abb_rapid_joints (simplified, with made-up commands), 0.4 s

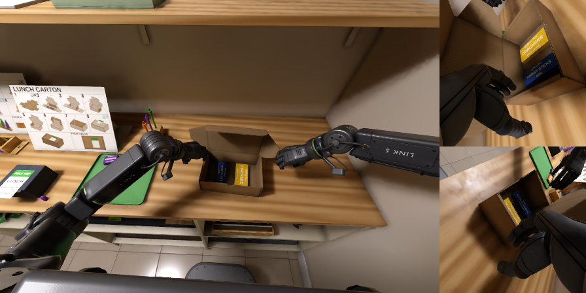R joints 102 63 -125 111 -76 37 117, 468 -231 132, 27 -14 -95, -3 99 -15, 32, tips 12 17 104, 18 62 106, 4 62 106, -10 62 102, -23 64 92. L joints 27 40 -39 119 -132 68 154, 481 117 124, 32 12 -94, -34 94 0, 54, tips 12 -6 105, 18 -73 105, 4 -73 105, -10 -73 102, -23 -75 92. Torso joints 846. Base. Head 3 50. Camera 131 3 632, 64 3 -77, 5 -100 0
T_ROB_R: MoveAbsJ [101.5,63.1,-124.5,110.5,-75.7,37.0,117.1], v10, fine, tool0;
T_ROB_R: g_MoveTo 32.1;
T_ROB_R: Set_thumb [12.3,16.9,104.5];
T_ROB_R: Set_index [17.9,61.6,105.5];
T_ROB_R: Set_middle [3.9,61.5,105.5];
T_ROB_R: Set_ring [-10.4,62.3,102.2];
T_ROB_R: Set_little [-22.9,63.6,91.8];
T_ROB_L: MoveAbsJ [27.4,40.1,-38.7,118.5,-132.4,67.6,153.9], v10, fine, tool0;
T_ROB_L: g_MoveTo 54.2;
T_ROB_L: Set_thumb [12.4,-5.8,104.7];
T_ROB_L: Set_index [17.9,-72.6,105.4];
T_ROB_L: Set_middle [3.7,-72.6,105.5];
T_ROB_L: Set_ring [-10.2,-72.9,102.2];
T_ROB_L: Set_little [-23.5,-75.2,91.7];
Set_torso [846.3];
Set_base [0.0,0.0,0.0];
Set_head [3.1,50.0];

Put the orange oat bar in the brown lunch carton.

T_ROB_R: MoveAbsJ [101.5,63.0,-124.5,110.5,-75.8,37.0,117.2], v10, fine, tool0;
T_ROB_R: g_MoveTo 32.0;
T_ROB_R: Set_thumb [12.5,17.4,104.5];
T_ROB_R: Set_index [18.0,62.1,105.6];
T_ROB_R: Set_ring [-10.4,61.6,102.2];
T_ROB_R: Set_little [-23.0,63.2,91.8];
T_ROB_L: MoveAbsJ [21.0,45.9,-32.2,122.0,-141.7,68.7,169.8], v150, fine, tool0;
T_ROB_L: g_MoveTo 54.5;
T_ROB_L: Set_thumb [12.2,-6.0,104.7];
T_ROB_L: Set_index [17.9,-72.9,105.4];
T_ROB_L: Set_middle [3.8,-72.6,105.5];
T_ROB_L: Set_ring [-10.2,-73.1,102.3];
T_ROB_L: Set_little [-23.3,-74.5,91.7];
Set_base [0.0,0.1,0.0];
